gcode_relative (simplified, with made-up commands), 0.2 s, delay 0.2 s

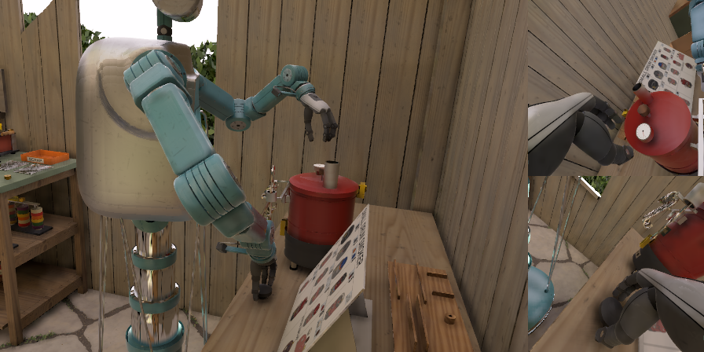R 292 -173 826, 0 0 -100, 44 90 0, 63, tips 15 7 124, 21 85 125, 4 86 125. L 479 111 1172, 10 -15 -98, -57 81 -18, 44, tips 15 -17 125, 22 -76 125, 4 -76 125. Base. Camera 152 -1134 1401, 13 95 -27, 99 -12 6

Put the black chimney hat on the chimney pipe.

T1 G91 G1 X0.0 Y0.0 Z0.0 A0.0 B0.0 C0.0 S45.3
T1 M100 (thumb) 0.0 5.3 -0.4
T1 M100 (index) 0.0 -2.2 0.1
T1 M100 (middle) 0.0 1.0 0.1
